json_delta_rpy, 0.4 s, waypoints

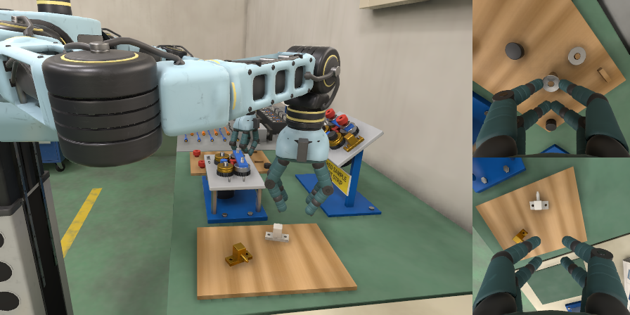R 497 -289 136, 1 1 -100, 94 -35 0, 31, tips 19 -23 131, 19 24 131, -19 23 131, -19 -23 131. L 507 243 41, 0 0 -100, 71 70 0, 20, tips 18 17 130, 19 -19 131, -19 -6 127, -19 7 127. Base. Camera 308 -759 392, 16 93 -34, 99 -16 3

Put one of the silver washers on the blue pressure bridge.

{"right": {"position": {"x": -0.6, "y": -0.3, "z": 0.2}, "thumb": {"thumb_x": -0.1, "thumb_y": -0.8, "thumb_z": 0.1}, "index": {"index_x": 0.0, "index_y": 0.4, "index_z": 0.7}, "middle": {"middle_x": 0.0, "middle_y": 0.1, "middle_z": -0.1}, "ring": {"ring_x": 0.0, "ring_y": -0.1, "ring_z": 0.0}}, "left": {"position": {"x": -19.0, "y": -67.1, "z": 69.9}, "rotation": {"roll": 0.0, "pitch": -0.3, "yaw": 41.1}, "grip": 0.05, "thumb": {"thumb_x": 0.0, "thumb_y": -9.2, "thumb_z": -3.0}, "index": {"index_x": 0.0, "index_y": 15.4, "index_z": -5.4}, "middle": {"middle_x": 0.0, "middle_y": 3.6, "middle_z": -1.8}, "ring": {"ring_x": 0.0, "ring_y": -3.4, "ring_z": -1.3}}, "base": {"forward": -0.2, "left": -0.1, "turn_left": 0.0}}
